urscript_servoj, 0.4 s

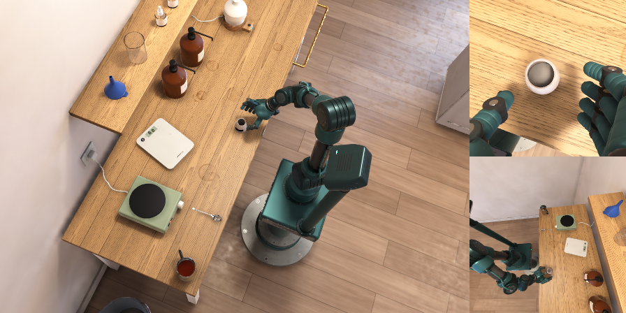R joints 51 1 141 -33 22 35, 362 -151 82, 50 18 -85, 36 -93 1, 76, tips 0 -49 144, 35 45 146, 12 45 146, -12 45 146, -35 45 146. Camera 194 789 1797, 8 -39 -92, -93 -37 7
servoj([0.8867, 0.0181, 2.4667, -0.5740, 0.3916, 0.6131])
rq_move(101)
set_thumb([0.000, -0.049, 0.144])
set_index([0.035, 0.045, 0.146])
set_middle([0.012, 0.045, 0.146])
set_ring([-0.012, 0.045, 0.146])
set_little([-0.035, 0.045, 0.146])

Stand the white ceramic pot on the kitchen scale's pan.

servoj([0.8052, 0.1059, 2.4945, -0.5373, 0.2709, 0.6023])
rq_move(112)
set_thumb([0.000, -0.046, 0.144])
set_index([0.035, 0.042, 0.146])
set_middle([0.012, 0.042, 0.146])
set_ring([-0.012, 0.042, 0.146])
set_little([-0.035, 0.042, 0.146])
